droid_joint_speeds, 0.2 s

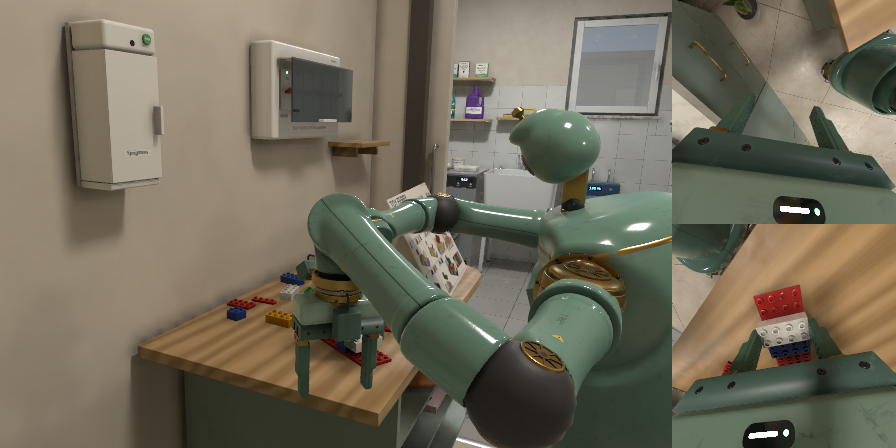R joints 115 -7 -91 77 -117 108 -100, 495 111 859, 0 1 -100, 51 86 1, 62. L joints 116 87 -76 121 -132 139 -63, 411 418 932, 1 1 -100, -72 -70 -1, 77. Torso joints 156. Base. Camera 141 996 1276, 42 -88 -20, -90 -43 2

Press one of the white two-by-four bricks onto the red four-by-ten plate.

[-0.04, 0.01, -0.03, 0.00, -0.02, -0.04, 0.00, 0.52, 0.00, 0.00, 0.00, 0.00, 0.00, 0.00, 0.00, 0.30, 0.000, 0.000, 0.000, 0.00]
